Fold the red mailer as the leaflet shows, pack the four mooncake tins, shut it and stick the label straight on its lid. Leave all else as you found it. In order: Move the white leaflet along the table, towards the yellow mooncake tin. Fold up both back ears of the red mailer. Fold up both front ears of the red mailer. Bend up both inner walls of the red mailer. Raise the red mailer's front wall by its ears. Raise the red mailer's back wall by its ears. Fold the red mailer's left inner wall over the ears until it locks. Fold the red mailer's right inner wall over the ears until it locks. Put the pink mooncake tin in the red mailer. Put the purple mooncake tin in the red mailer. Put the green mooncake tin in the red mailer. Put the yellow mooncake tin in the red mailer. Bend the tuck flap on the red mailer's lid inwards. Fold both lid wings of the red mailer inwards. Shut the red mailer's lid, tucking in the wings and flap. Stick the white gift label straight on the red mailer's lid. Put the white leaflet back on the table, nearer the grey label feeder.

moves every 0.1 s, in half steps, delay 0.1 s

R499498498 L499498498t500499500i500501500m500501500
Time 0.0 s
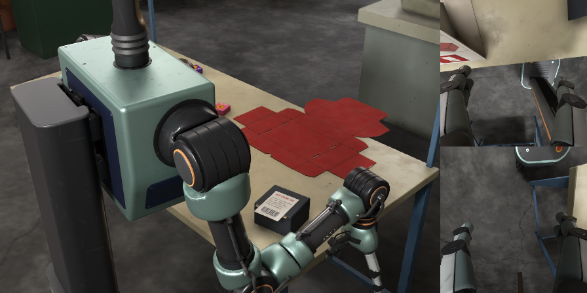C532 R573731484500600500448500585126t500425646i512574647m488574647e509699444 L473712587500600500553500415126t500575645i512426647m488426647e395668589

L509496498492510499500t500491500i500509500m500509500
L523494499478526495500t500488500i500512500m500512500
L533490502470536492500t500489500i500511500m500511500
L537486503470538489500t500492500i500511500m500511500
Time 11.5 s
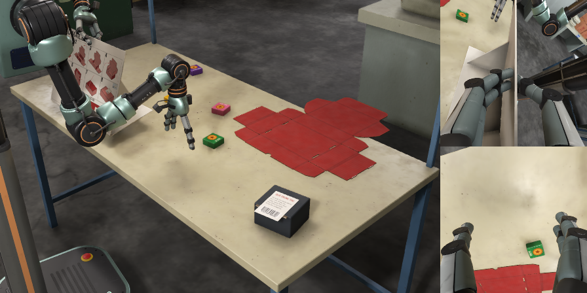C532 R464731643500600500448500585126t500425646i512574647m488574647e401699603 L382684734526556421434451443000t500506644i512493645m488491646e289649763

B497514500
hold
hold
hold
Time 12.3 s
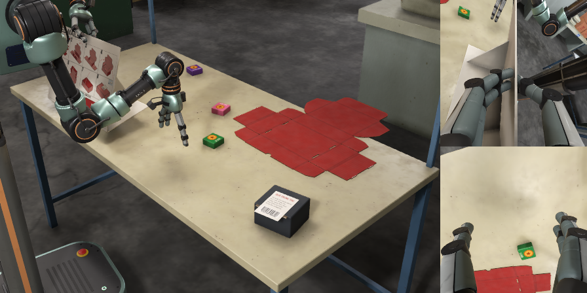C532 R460731648500600500448500585126t500425646i512574647m488574647e396699609 L378684738526556422434451443000t500507644i512493645m488491646e284649768

hold
hold
L495512497
L492530499500498500500
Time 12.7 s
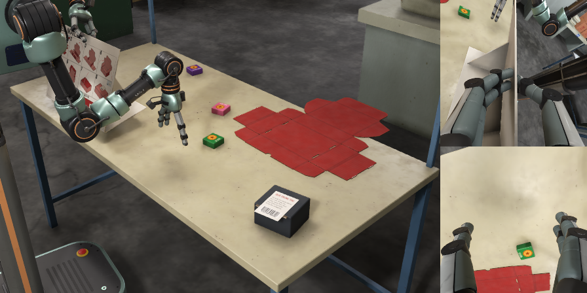C532 R460731648500600500448500585126t500425646i512574647m488574647e396699609 L378684739526556422434451443000t500506644i512493645m488491646e284648768

L490540501
L493538501
L504532507
L514526514
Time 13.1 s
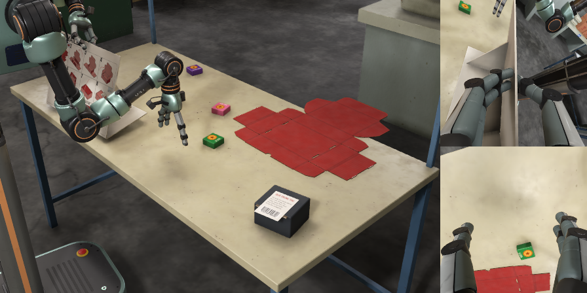C532 R460731648500600500448500585126t500425646i512574647m488574647e396699609 L376692739527556422435451442000t500507644i512493645m488491646e284654765

L523520518
L523520518
L513514510
hold
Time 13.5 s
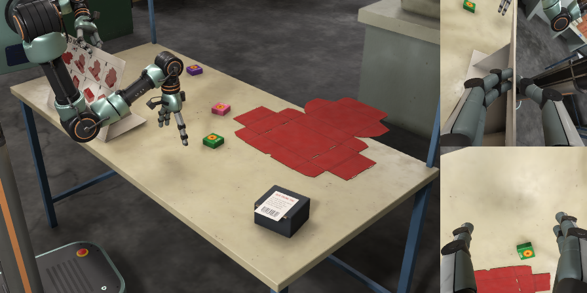C532 R460731648500600500448500585126t500425646i512574647m488574647e396699609 L381698743527556422435451442000t500506644i512492646m488492646e291668759

hold
L497496497
Lt500487493i500510495m500512494
L499498498t500495498i500504499m500504498
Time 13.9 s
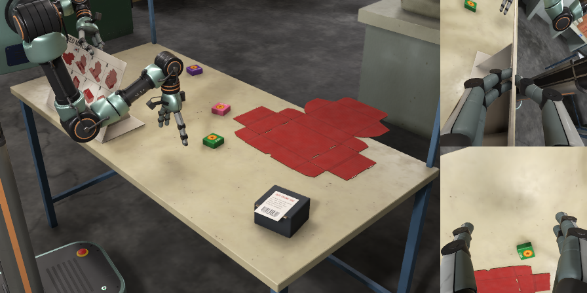C532 R460731648500600500448500585126t500425646i512574647m488574647e396699609 L381699744527556422435451442000t500506644i512492646m488492645e292670758

Lt500501500i500499500m500499500
Lt500502500i500498500m500498500
L497498497502498499500t500503500i500497500m500497500
L499494498t500504500i500497500m500497500
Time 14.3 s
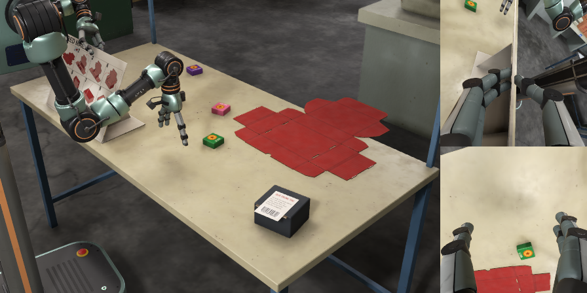C532 R460731648500600500448500585126t500425646i512574647m488574647e396699609 L381699744527556422435451442002t500508645i512489646m488489646e292670758

L501488502t500513501i500488500m500487500
L507478505t500521501i500478499m500477500
L512470508i500477498m500476499
L516464513t500511500i500489500m500489500
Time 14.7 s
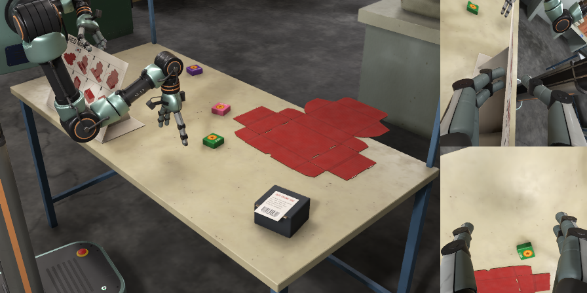C532 R460731648500600500448500585126t500425646i512574647m488574647e396699609 L382696745528556422435452442034t500524646i512474646m488473646e292669759

L518456516i500499500m500500501
L523450518m500505501
L523450518i500503501m500504500
L523450518
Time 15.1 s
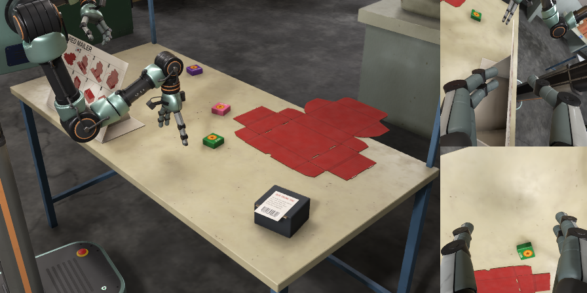C532 R460731648500600500448500585126t500425646i512574647m488574647e396699609 L387686749528556422435452441046t500531646i512468646m488468647e298669762

L521450516
L512468508
hold
hold
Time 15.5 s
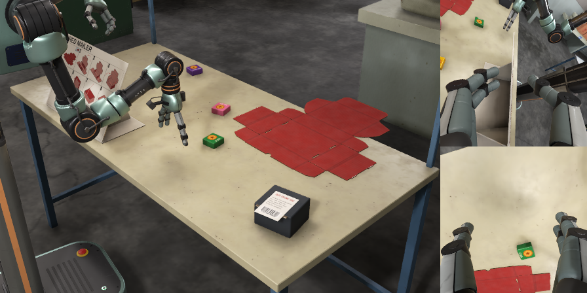C532 R460731648500600500448500585126t500425646i512574647m488574647e396699609 L391679752528556422435451441045t500531646i512469647m488470646e306669764

hold
B501499500
B503494501
B506487502
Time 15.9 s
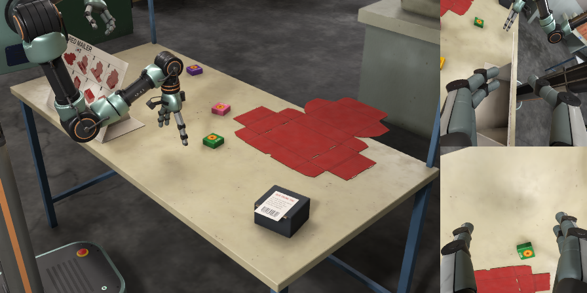C532 R460731648500600500448500585126t500425646i512574647m488574647e396699609 L390679752528556422435452442045t500531646i512469647m488470646e306669764

B510481504
B513475505
B516469506
B518463506
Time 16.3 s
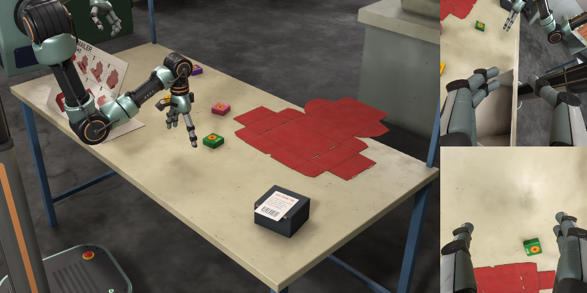C532 R469731644500600500447500585126t500425646i512574647m488574647e404699605 L398679748529556423436451441045t500531646i512469647m488470646e312669759

B521457507
B524452509
B526450510
B528446510
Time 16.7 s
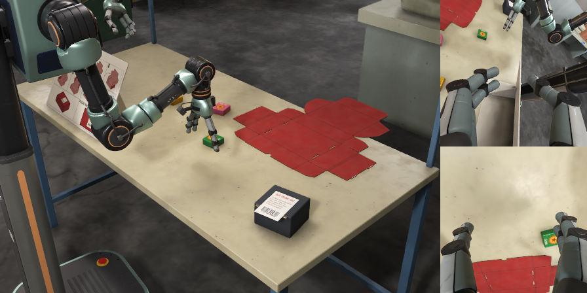C532 R487731636500600500445500583126t500425646i512574647m488574647e422699596 L413679738531556423437452439045t500531646i512469647m488470646e327669748

B530442510
B531440511
B531439511
B533436511
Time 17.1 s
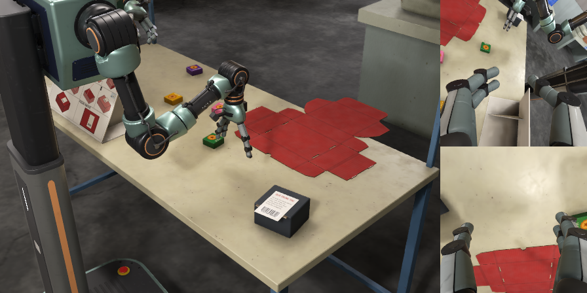C532 R512731626500600500442500582126t500425646i512574647m488574647e448699584 L435679726533556424439451437045t500531646i512469647m488470646e347669733

B532437511
L499498498 B533436512
B533437512
B532439511
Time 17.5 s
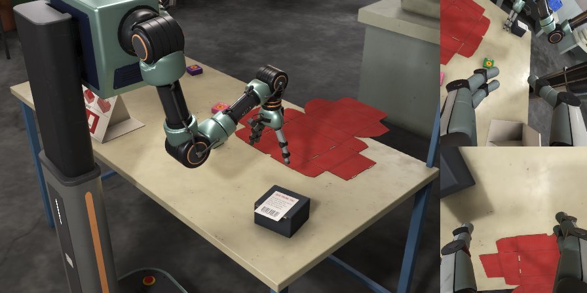C532 R539731616500600500439500579126t500425646i512574647m488574647e476699572 L459679713536556426441452435045t500531646i512469647m488470646e371669717

B530441511
B529443510
B528446510
B525451509
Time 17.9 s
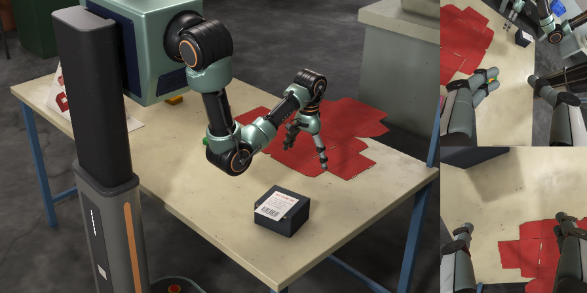C532 R565731608500600500437500577126t500425646i512574647m488574647e504699562 L482679702538556427444452433045t500531646i512469647m488470646e394669703

B523455508
B520460507
B517466506
B515470506
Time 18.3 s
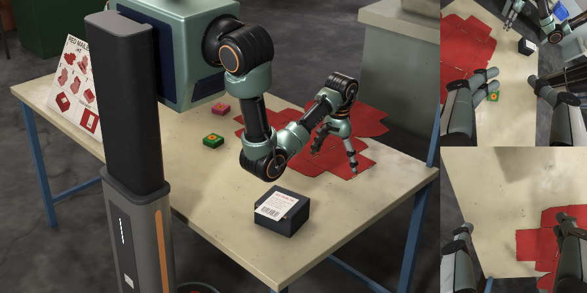C532 R584731602499600500435500576126t500425646i512574647m488574647e525699554 L499679694540557428445451432045t500531646i512469647m488470646e411669693

B512476505
B508484503
B505490501
B502496501
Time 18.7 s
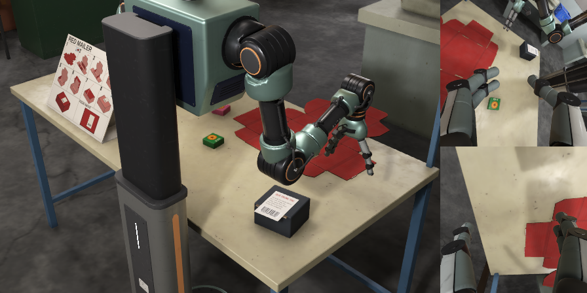C532 R593731600499600500434500575126t500425646i512574647m488574647e536699550 L507679690541557428446451431045t500531646i512469647m488470646e420669688

hold
hold
hold
hold
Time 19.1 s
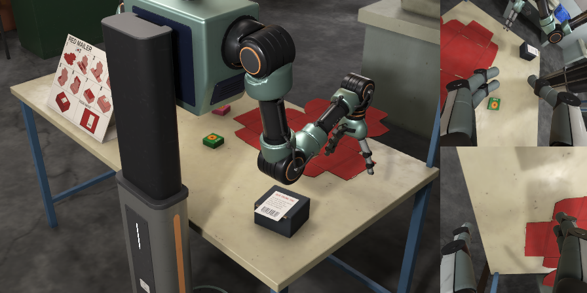C532 R593731600500600500434500575126t500425646i512574647m488574647e537699550 L506679691541556428446452431045t500531646i512469647m488470646e421669687

hold
R500504497 L500502497
R497516497e501518502 L497516497e503518500
R497530497e501534502 L497530497e503536500
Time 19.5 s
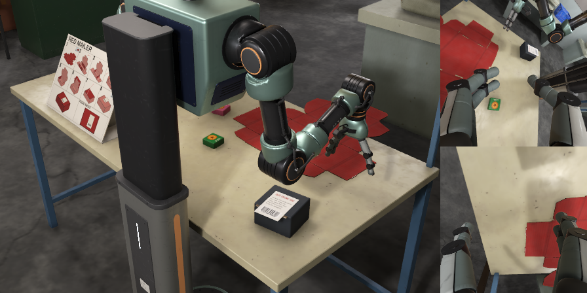C532 R593732600500600500434500575126t500425646i512574647m488574647e537699550 L507679691541556428446452431045t500531646i512469647m488470646e421669687

R499536498e503542503 L500536497e503542500
R502530499e503534503 L500530497e503536500
R500516497e501518502 L500514497e503520500
hold
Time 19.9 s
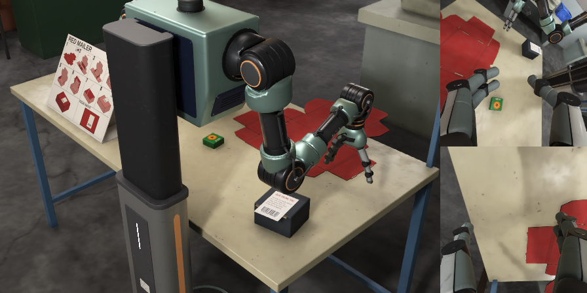C532 R593738600500600500434500575126t500425646i512574647m488574647e537706550 L507686691541556428446451431045t500531646i512469647m488470646e421677687

hold
hold
hold
L500500497
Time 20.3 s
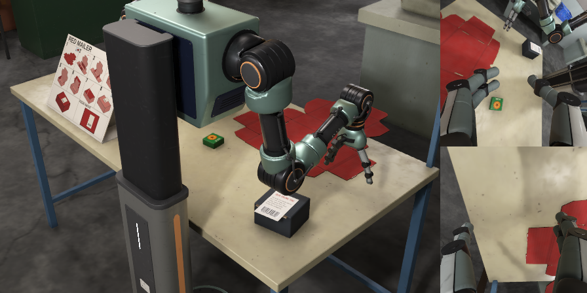C532 R593739600500600500434500575126t500425646i512574647m488574647e537707550 L507687690541556428446452431045t500531646i512469647m488470646e421677687

Lt500504501i500497501m500496501
Lt500516504i500485503m500484504
Lt500531503i500472502m500469503
Lt500536499i500468500m500468500
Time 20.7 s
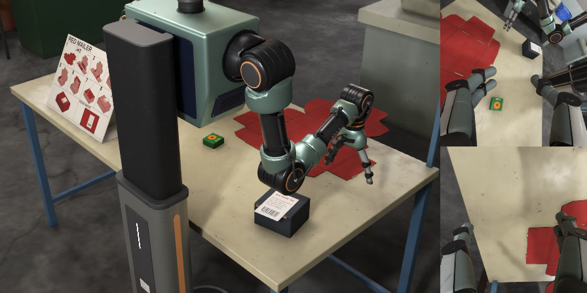C532 R593739600500600500434500575126t500425646i512574647m488574647e537707550 L507687691541556428446451431064t500541649i512460649m488460649e422677687

Lt500528496i500471497m500472496
hold
hold
hold
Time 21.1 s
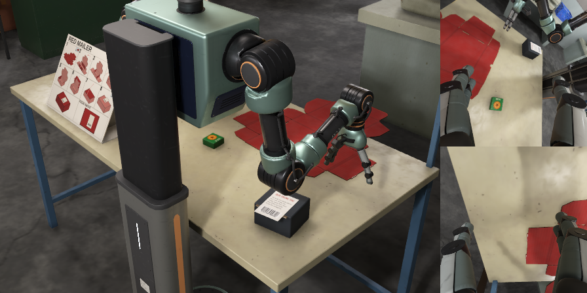C532 R593739600500600500434500575126t500425646i512574647m488574647e537707550 L507687691541556428446451431126t500574646i512428648m488428647e422677687

hold
hold
hold
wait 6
R506502516504500499500t500501500i500499500m500499500 L515514508515508487500t500498500i500501499m500502500
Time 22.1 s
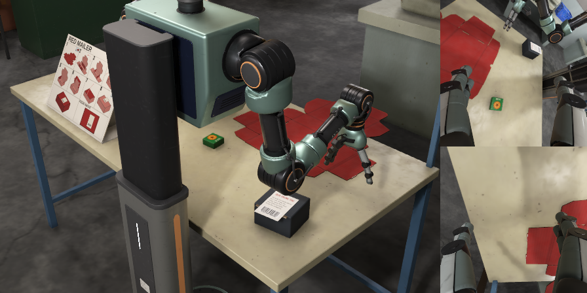C532 R593739600500600500434500575126t500425646i512574647m488574647e537707550 L507687691541556428446452431126t500575645i512427647m488426647e422677687

R513504534506502498500t500510500i500490500m500490500 L529532520529514476500t500490500i500509499m500510500
R515504542509502498500t500512500i500488500m500488500 L536538525535518473500t500488500i500511500m500512500
R516502544509502498500t500511499i500489499m500489499 L535538526535518473500t500489500i500511500m500511500
R515502542509502498500t500508499i500490499m500490499 L535538526536520475500t500492500i500511500m500511500
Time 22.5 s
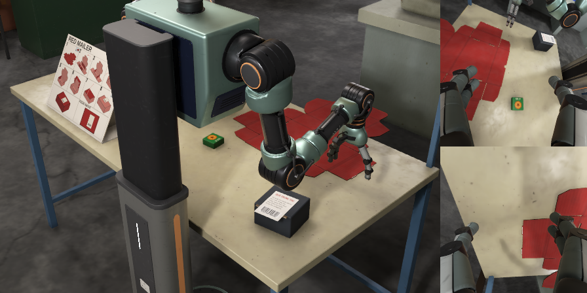C532 R596740608501600505435497576110t500435646i512563647m488563647e538706554 L513694695544563436432476430111t500565646i512436647m488437647e428682686

R512502539507500496500t500506500i500489500m500489500 L533536524536520475500t500494500i500511500m500511500
R515502540509500495500t500506500i500488500m500488500 L535536523536522478500t500495500i500511500m500511500
R513502541510502497500t500506500i500488499m500488499 L536538525537522479500t500494500i500511500m500511500
R513502541509502498500t500507500i500488494m500488494 L536538525537524479500t500493500i500511496m500511495
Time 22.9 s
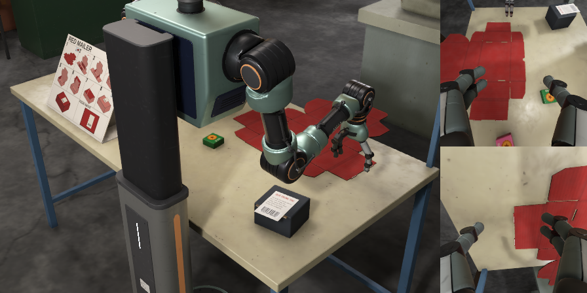C532 R599741617503599511435494576089t500444646i512550647m488550647e540705560 L521703702546570446420507440090t500557646i512449647m488450647e436686683

R515504542509502498500t500508500i500487489m500487489 L536538525539524481500t500492499i500511491m500511490
R515504542509502498500t500509500i500487486m500487486 L535536523538524484500t500491500i500513485m500513485
R513502541509502498500t500509496i500494492m500494492 L535538523537526485500t500491496i500511488m500510489
R515502540510500497500t500509492i500497495m500497495 L536538525538526486500t500491492i500504493m500504493
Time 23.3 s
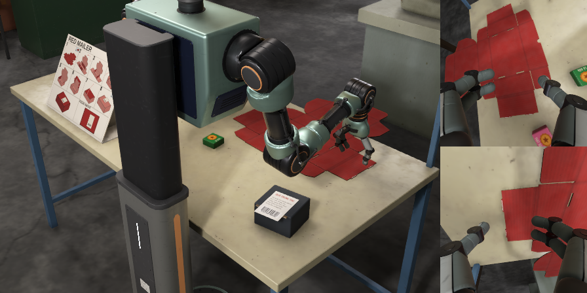C532 R603742627505599516436490576062t500453645i512532634m488532634e542703565 L529712708548577458414533462063t500547646i512466635m488467635e445690680

R515502540510500497500t500509489i500498498m500498498 L536538525539528488500t500491489i500502497m500502497
R512502539507502496500t500511490i500501500m500501500 L533536524538528489500t500489488i500498500m500498500
R513502541507502496500t500509498i500497498m500497498 L536536525539530491500t500492497i500503499m500503499
R513502541509502498500t500498501i500499499m500499499 L536538525538530492500t500503502i500501500m500501500
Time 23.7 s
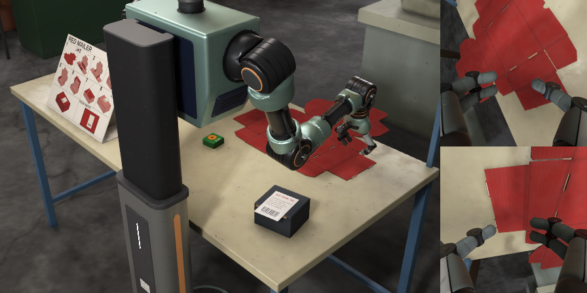C532 R606743637507597522437487576047t500467634i512531632m488531632e544700570 L537721714548583470412548492047t500533633i512469631m488469631e454692677

R513504541509502498500t500499496 L536538525537530495500t500501499
R515502542510502497500t500501494 L536538525537530495500t500498495
R515502542510502497500t500504497i500496499m500496499 L536538525539532496500t500495497i500503499m500503499
R513502541509500498500t500509498i500492497m500492497 L535536526538532499500t500499498i500499500m500499500
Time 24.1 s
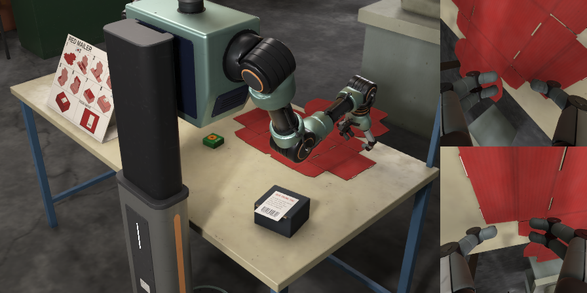C532 R609744647509595529438483576044t500468630i512529630m488529630e547698574 L545730720546587483417549526045t500532631i512470631m488470630e463693674

R513502541509500498500t500502499i500499500m500499500 L536538525537532500500t500499499i500502499m500502500
R513502541509502498500t500498499i500504501m500504501 L536538525535532502500i500499501m500499501
R513502541507502496500 L535538523535532505500i500499500
R513502541509502495500 L536536525535532505500
